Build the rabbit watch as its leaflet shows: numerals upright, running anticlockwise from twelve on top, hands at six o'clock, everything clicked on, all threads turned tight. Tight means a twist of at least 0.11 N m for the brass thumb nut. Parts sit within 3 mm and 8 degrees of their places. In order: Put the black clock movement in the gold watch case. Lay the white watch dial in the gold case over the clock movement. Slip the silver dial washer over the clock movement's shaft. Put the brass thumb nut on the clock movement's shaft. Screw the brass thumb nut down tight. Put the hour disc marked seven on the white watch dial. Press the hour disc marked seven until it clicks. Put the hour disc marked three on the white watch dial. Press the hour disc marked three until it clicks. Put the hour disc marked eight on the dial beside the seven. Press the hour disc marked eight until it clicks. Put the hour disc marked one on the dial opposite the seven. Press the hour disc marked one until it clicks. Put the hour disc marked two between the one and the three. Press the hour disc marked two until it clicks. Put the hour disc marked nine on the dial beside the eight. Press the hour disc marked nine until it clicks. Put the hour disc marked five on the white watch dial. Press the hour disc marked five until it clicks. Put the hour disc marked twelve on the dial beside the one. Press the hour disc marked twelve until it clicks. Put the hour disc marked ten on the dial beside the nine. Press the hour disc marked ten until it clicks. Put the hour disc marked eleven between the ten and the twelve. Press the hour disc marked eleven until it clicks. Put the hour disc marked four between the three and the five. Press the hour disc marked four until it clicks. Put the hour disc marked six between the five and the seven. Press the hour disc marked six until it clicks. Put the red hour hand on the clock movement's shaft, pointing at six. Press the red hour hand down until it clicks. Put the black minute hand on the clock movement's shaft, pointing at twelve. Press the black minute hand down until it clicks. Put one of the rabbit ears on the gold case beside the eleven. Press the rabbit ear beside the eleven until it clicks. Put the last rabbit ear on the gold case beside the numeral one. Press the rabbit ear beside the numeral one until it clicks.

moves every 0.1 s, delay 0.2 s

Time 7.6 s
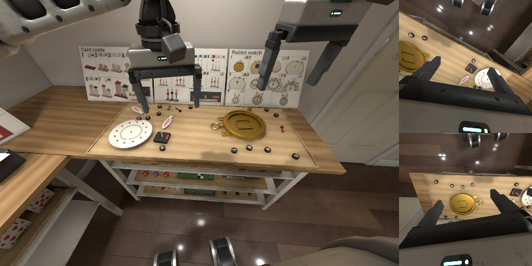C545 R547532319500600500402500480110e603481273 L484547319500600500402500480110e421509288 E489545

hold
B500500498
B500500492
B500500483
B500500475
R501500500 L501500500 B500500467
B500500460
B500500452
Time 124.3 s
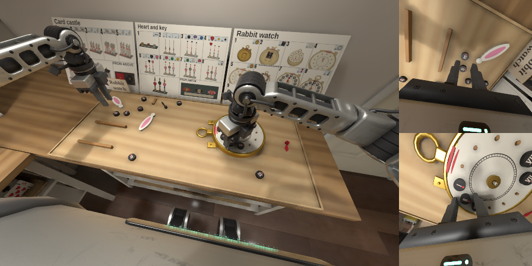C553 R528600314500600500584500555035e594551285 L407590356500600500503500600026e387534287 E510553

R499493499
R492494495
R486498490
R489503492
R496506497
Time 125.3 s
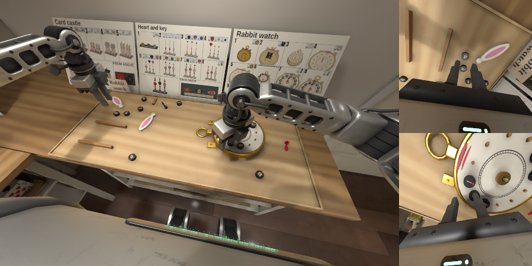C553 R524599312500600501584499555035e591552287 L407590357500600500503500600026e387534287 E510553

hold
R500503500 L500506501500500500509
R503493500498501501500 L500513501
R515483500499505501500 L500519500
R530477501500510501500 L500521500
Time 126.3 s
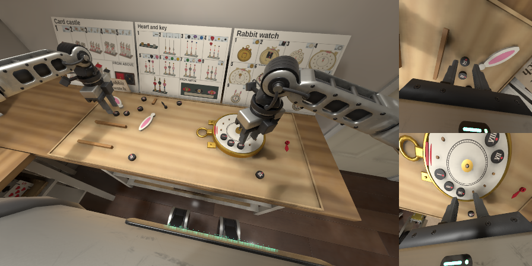C553 R543590312500600500593500536035e606547278 L407601356500600500503500600035e387537287 E510553

R561499501500519500500 L500501500
R561500501500519499500
R560501502500519499500
R560502502500518500500 L500500500
R558502501500518500500
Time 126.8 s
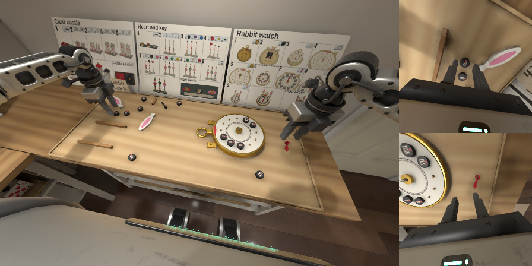C553 R580589313500600500600500497035e624542254 L407602356500600500503500600035e387537287 E510553

R551502501500516499500
R543502501500513499500
R531501501500509500500
R519501501500506500500
R509501500500503499500
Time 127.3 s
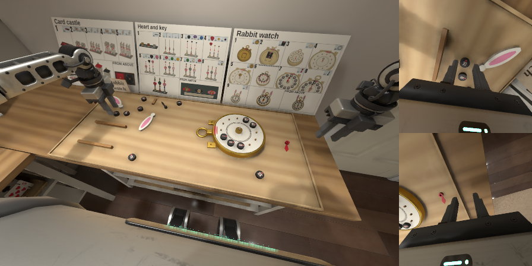C553 R608590314500600500595500467035e628539245 L407602356500600500503500600035e387537287 E510553

hold
hold
R500500500
L500501500
L501504499
L502509499
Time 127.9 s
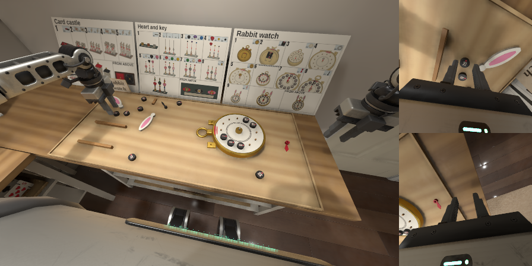C553 R612590314500600500593500464035e628539244 L407602356500600500503500600035e387537287 E510553

L501512499
L500512500
L500507500
hold
hold
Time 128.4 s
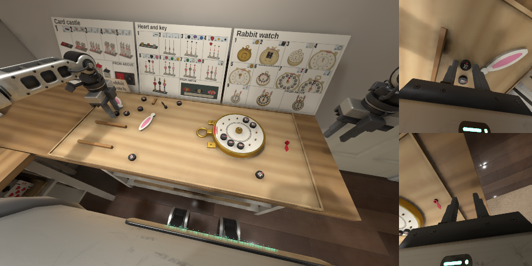C553 R612590314500600500593500464035e628539244 L407606356500600500503500600035e388538288 E510553

L500500500500500500465
hold
hold
hold
hold
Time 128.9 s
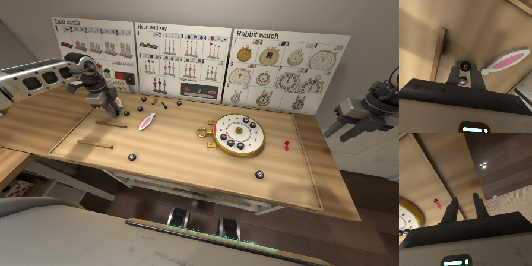C553 R612590314500600500593500464035e628539244 L407607356500600500503500600024e388539288 E510553

hold
L500495500
L502489500500501500500
L514482499500509500500
L529479497499519500500
L544481496499528500500
L554485495500535500500
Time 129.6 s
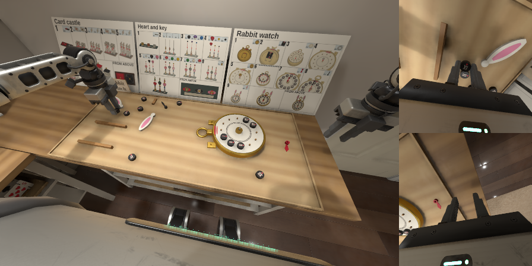C553 R612590314500600500593500464035e628539244 L412601356500600500512500599024e388537288 E510553

L558489495500538500500
L559492494500539500500e519499520
L559494494500539500500e523499522
L559495494500539499500e526499523
L559496495499539499500
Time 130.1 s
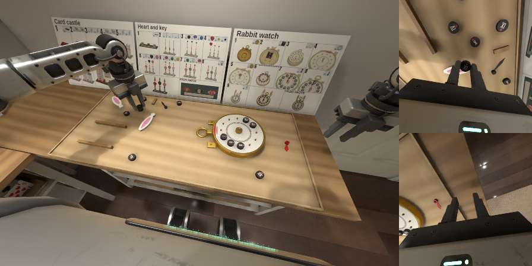C553 R612590314500600500593500464035e628539244 L442594353499600500573500569024e395537296 E510553

L559496495500538500500
L560497494500538500500
L560498494500539500500
L559498494500539499500
L559499495500539499500
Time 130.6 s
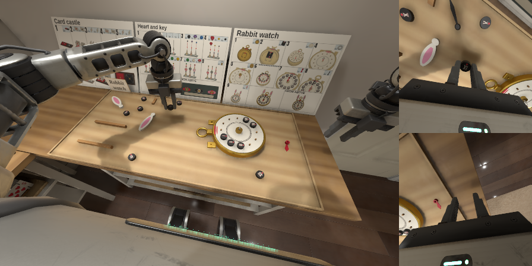C553 R612590314500600500593500464035e628539244 L475592350499600500600501501024e413537309 E510553

L559500495500539499500
L559500494501539500500
L559501494501539500500
L560502494500539499500
L558503495500538499500
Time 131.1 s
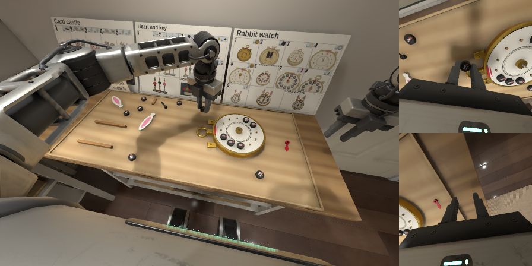C553 R612590314500600500593500464035e628539244 L507592347499600500573500432024e439537317 E510553

L555504495501536499500
L546506496501531500500
L535508497500524500500
L519509499500513499500
L506510500
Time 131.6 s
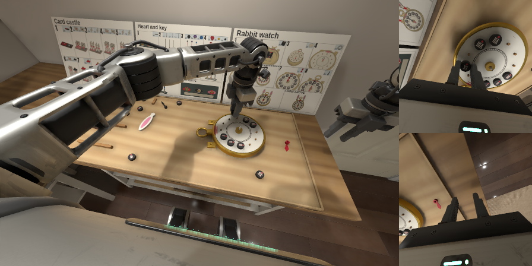C553 R612590314500600500593500464035e628539244 L538594345499600500513500401024e474536313 E510553

L500507500
L500503500
hold
L499501500
hold
hold
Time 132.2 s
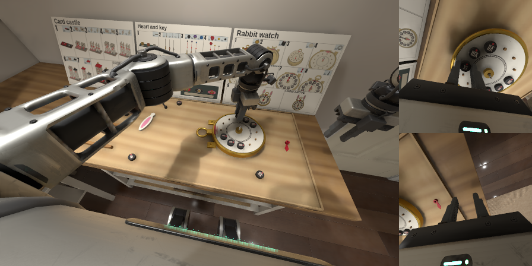C553 R612590314500600500593500464035e628539244 L540597345500600500509500400024e475538312 E510553

hold
L500502501
L500504502500501501500
L500507501
L500508500
hold
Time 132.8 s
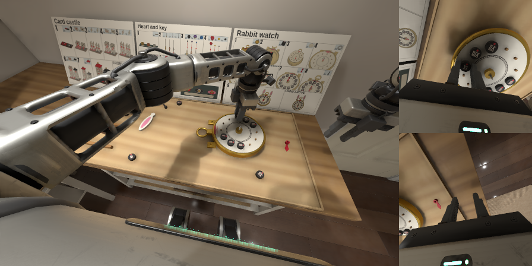C553 R612590314500600500593500464035e628539244 L539598345500600500509500400024e476538311 E510553

L500502500
hold
hold
L500501500500500500511
hold
L500500500
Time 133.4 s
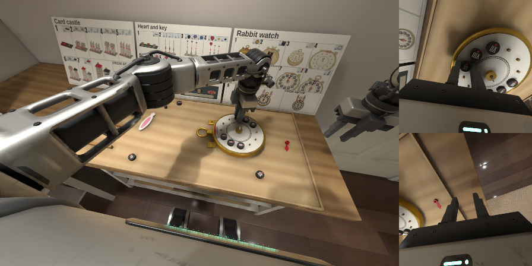C553 R612590314500600500593500464035e628539244 L539600345499600500509500400024e476539311 E510553

L500497500
L500493500
L500490502
L499493510
L498499517
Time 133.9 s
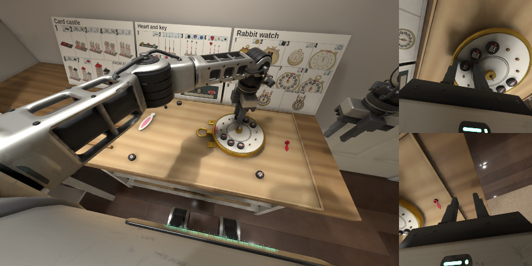C553 R612590314500600500593500464035e628539244 L539598345499600500509500400035e476538311 E510553

L499504513500500499500
L500506504
L500504500
hold
hold
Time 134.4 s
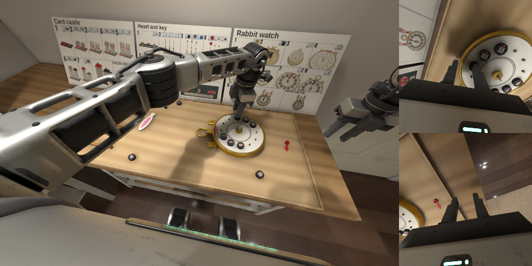C553 R612590314500600500593500464035e628539244 L539598350500600500509500400035e479537310 E510553

L500505500
L500507500
L500510500
L500512500
L500512500
hold
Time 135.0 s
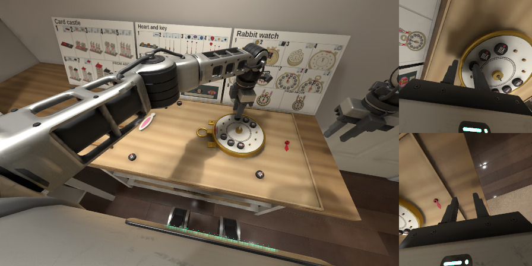C553 R612590314500600500593500464035e628539245 L539599350501600500508500400035e479538310 E510553

hold
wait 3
L500502500
L497494501501501501500
L484488507501511500500
L468485513501522500500
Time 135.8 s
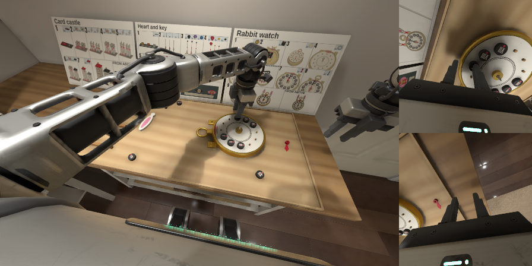C553 R612590314500600500593500464035e628539244 L539598350500600499508499400035e479538310 E510553

L455490518500531500500
L448495521500537500500
L445497522500539500500
L444499522500539500500
L445501522500539500500
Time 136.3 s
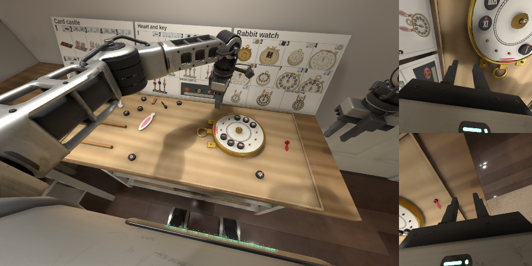C553 R612590314500600500593500464035e628539244 L514593360500600500451500413035e456535317 E510553

L445503522500540500500
L446505521500539501500
L449508520500536501500
L459511516499530501500
L469513512500522500500
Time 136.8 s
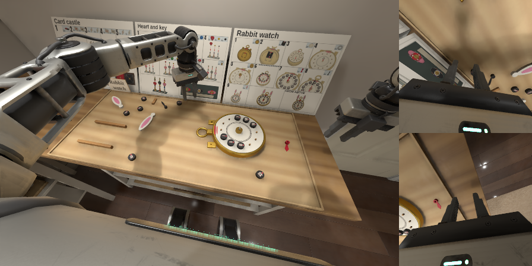C553 R612590314500600500593500464035e628539244 L484595371500600500405500468035e437535317 E510553

L484513507500512500500
L495511502
L501507500
L501503500
L500501500
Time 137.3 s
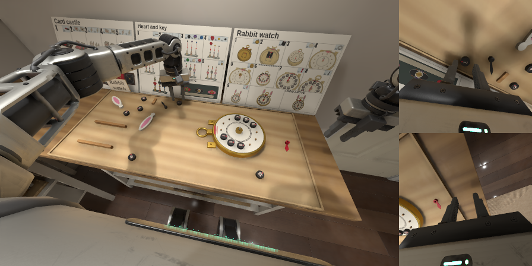C553 R612590314500600500593500464035e628539244 L476601375500600500401500488035e434537316 E510553

hold
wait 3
L500505500500499500500
L500509500500497500500
L501512500
L500512500500499500500
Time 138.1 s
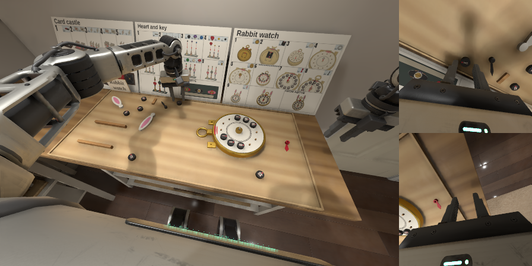C553 R612590314500600500593500464035e628539244 L476602375500600500401500487035e434538316 E510553

L500508500
hold
hold
hold
L500500499500500500465
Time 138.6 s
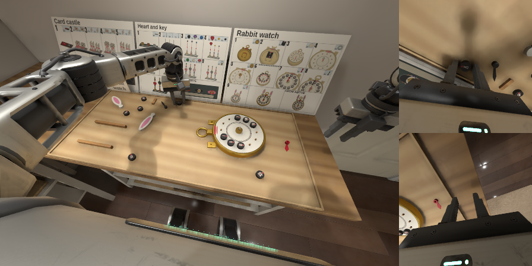C553 R612590314500600500593500464035e628539244 L476607375500600500401500485035e435540316 E510553

hold
hold
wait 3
L500495501
L502489499
L511480492500501500500
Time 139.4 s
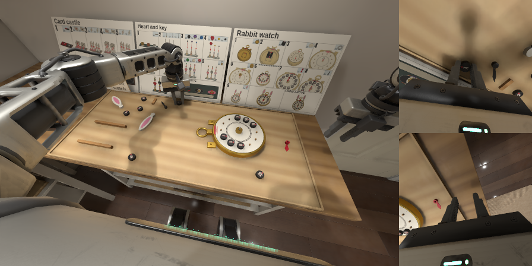C553 R612590314500600500593500464035e628539244 L476606374500600500401500485024e435540316 E510553

L522474484500502500500
L534476474500503500500
L543482467500504500500
L548487464500504500500
L549489464499504500500
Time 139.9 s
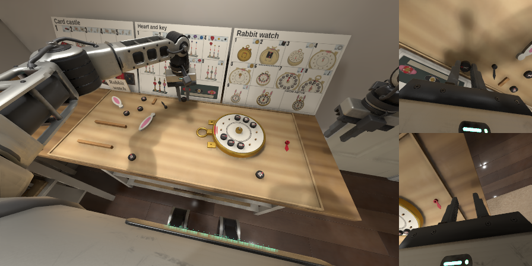C553 R612590314500600500593500464035e628539244 L488595366500600500401500489024e436535317 E510553

L549492464499504500500
L548495463500504500500
L548497463500505500500
L549497464500505499500
L549499464500504499500
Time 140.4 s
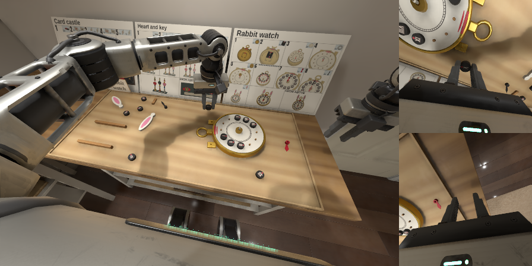C553 R612590314500600500593500464035e628539244 L515591346499600500400499497024e450534318 E510553

L549501463500504500500
L548503464500504500500
L546505466500504500500
L537510472500504499500
L527513479500503499500
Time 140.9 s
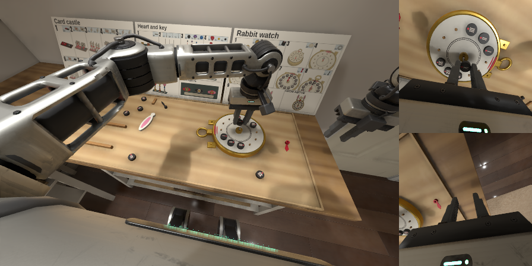C553 R612590314500600500593500464035e628539244 L539591328499600500400499504024e468534315 E510553

L514512489
L505510497
L500507501
L499504501
hold
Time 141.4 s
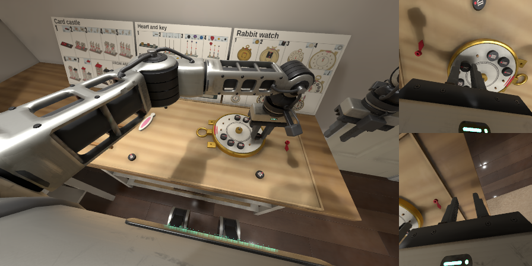C553 R612590314500600500593500464035e628539244 L552597319500600500400500508024e480537310 E510553

L500500500
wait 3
L501503500
L501505500
L500507500
L500508500
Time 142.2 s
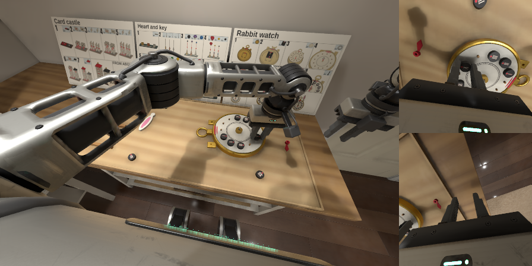C553 R612590314500600500593500464035e628539244 L552598319500600500400500508024e480538309 E510553

hold
hold
hold
L500502500499499500511
hold
L500501500
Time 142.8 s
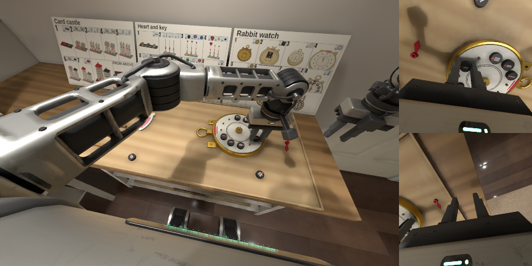C553 R612590314500600500593500464035e628539244 L552600319500600500400500508024e481539309 E510553

hold
hold
L500499500
L500495500
L500490500
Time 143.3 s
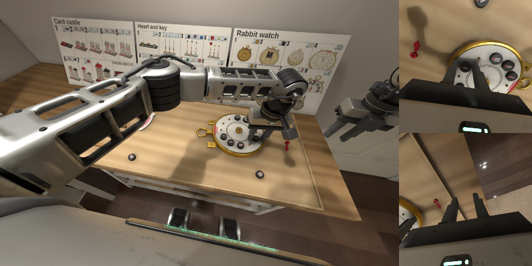C553 R612590314500600500593500464035e628539244 L552600319500600500400500507035e481539309 E510553

L495490500
L486496502
L484502502
L491505501
L498508500
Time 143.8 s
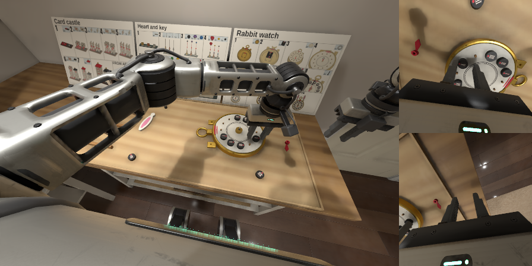C553 R612590314500600500593500464035e628539244 L549597319500600500400500507035e477537311 E510553

L500511500
L500513500
hold
hold
L500502500
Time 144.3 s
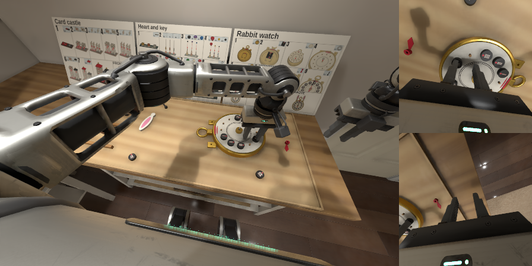C553 R612590314500600500593500464035e628539245 L547599320501600500400501507034e475538312 E510553

L500493497500498502500
L502489480500487501500
L503490461501474501500
L504496448500465501500
L504501444500461500500
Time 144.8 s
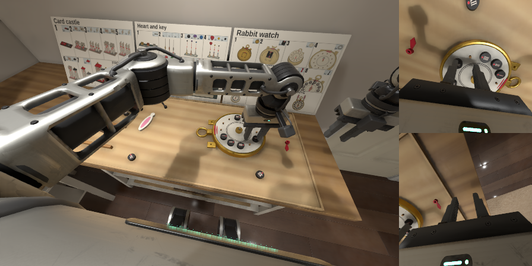C553 R612590314500600500593500464035e628539244 L547596315500600499400500499035e475537312 E510553

L503507451500465500500e510513493
L503512463500474500500
L502513480499485500500
L500510493
L500506500
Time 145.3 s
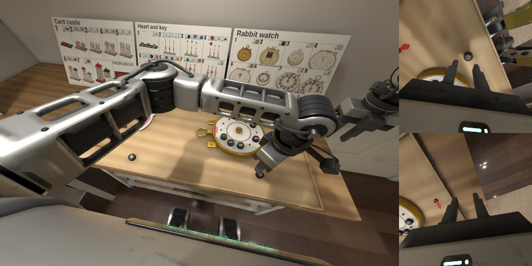C553 R612590314500600500593500464035e628539244 L549598290500600501419500441035e480541309 E510553

L500504501
hold
hold
hold
hold
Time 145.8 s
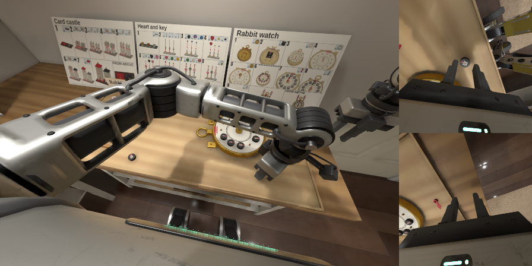C553 R612590314500600500593500464035e628539244 L549601288500600500422500438035e480543308 E510553

hold
L500504500
L500509501
L500512501
L500512500
L500508500
hold
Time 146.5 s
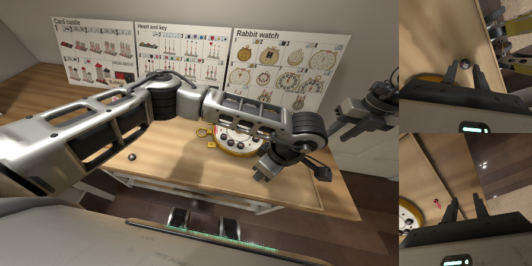C553 R612590314500600500593500464035e628539244 L549606288500600500422500438035e480545308 E510553

hold
hold
L500500500500500500465
hold
hold
hold
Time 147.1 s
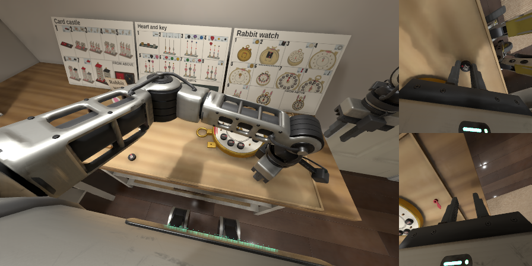C553 R612590314500600500593500464035e628539244 L549607288500600500422500438023e480546308 E510553

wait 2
L500495500
L499488501500501500500
L494480509500504500500
L488474519500507500500
L479475532500512500500
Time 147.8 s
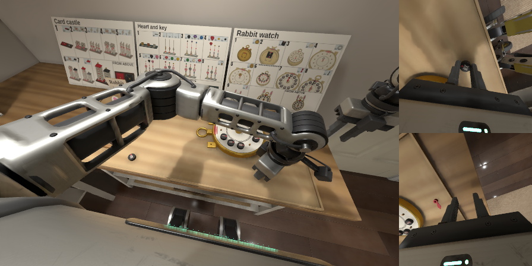C553 R612590314500600500593500464035e628539244 L548602290500600500420500440024e479543309 E510553

L472481542500517500500
L469488547500519500500
L469493547500519501500
L469497547500519501500
L470500545500518500500
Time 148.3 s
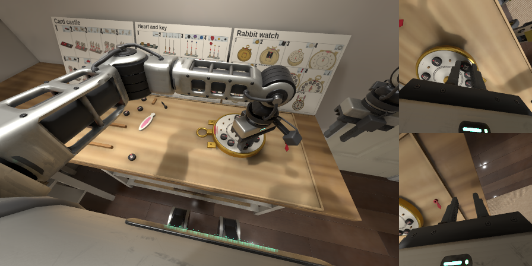C553 R612590314500600500593500464035e628539244 L535593309501600500407500463024e465537315 E510553

L475504538500515500500
L481508528501512500500
L489510515
L497510505500502500500
L501507500
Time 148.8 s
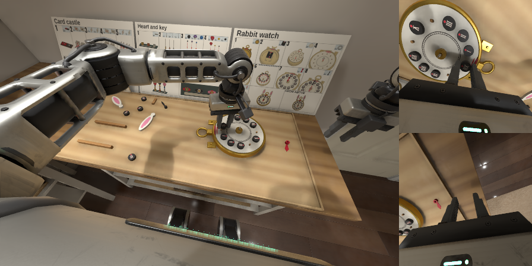C553 R612590314500600500593500464035e628539244 L521595329500600500400500490024e450536317 E510553

hold
L500501499
hold
hold
hold
hold
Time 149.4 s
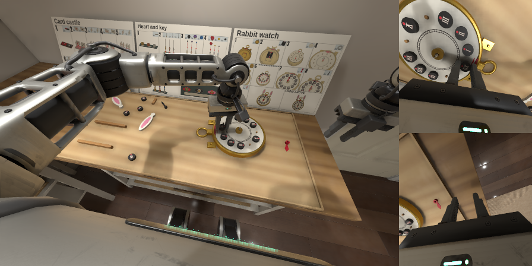C553 R612590314500600500593500464035e628539244 L521597329500600500400500491024e450537317 E510553

L500504501500499501500
L500508501
L500509500
L500508500
hold
L500505500
hold
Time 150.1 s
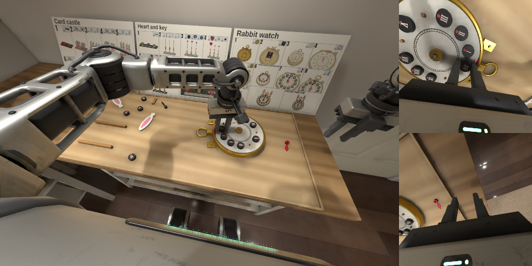C553 R612590314500600500593500464035e628539244 L522600330499600500400499490024e451538317 E510553

hold
L500505501
L500505502
L499502501
L499502499
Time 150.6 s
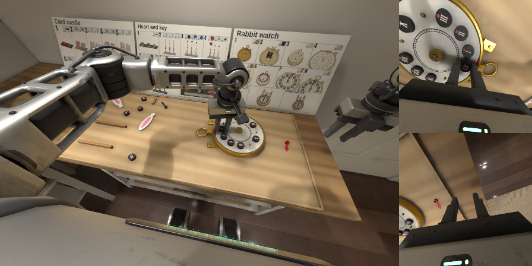C553 R612590314500600500593500464035e628539244 L521600330499600500400499490024e451539317 E510553

hold
L501502498
L501502499
L502502500500500500500
L501502500
